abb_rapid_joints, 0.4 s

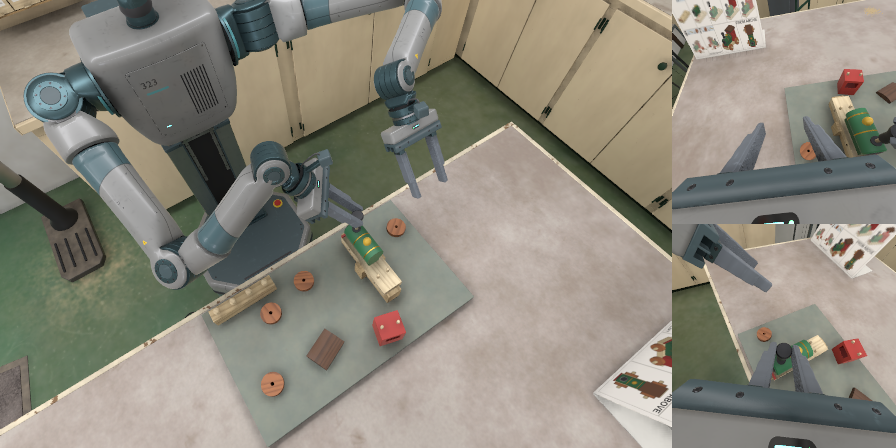R joints 59 -2 -52 108 -138 96 24, 585 199 213, 38 53 -76, 82 -57 1, 28. L joints 109 73 -109 128 57 -64 -116, 618 391 223, 66 0 -75, 0 -100 0, 71. Torso joints 803. Base. Camera 937 -65 1008, -40 24 -88, 55 83 -3
T_ROB_R: MoveAbsJ [59.3,-1.9,-52.2,107.7,-137.6,96.1,24.0], vmax, fine, tool0;
T_ROB_R: g_MoveTo 28.0;
T_ROB_L: MoveAbsJ [109.0,72.9,-108.6,128.3,57.1,-64.5,-115.9], vmax, fine, tool0;
T_ROB_L: g_MoveTo 70.7;
Set_torso [802.8];
Set_base [0.0,0.0,0.0];

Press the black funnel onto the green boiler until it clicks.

T_ROB_R: MoveAbsJ [58.9,-1.8,-52.4,107.8,-137.8,95.7,23.9], vmax, fine, tool0;
T_ROB_R: g_MoveTo 18.6;
T_ROB_L: MoveAbsJ [109.0,73.0,-108.6,128.3,57.2,-64.4,-116.0], vmax, fine, tool0;
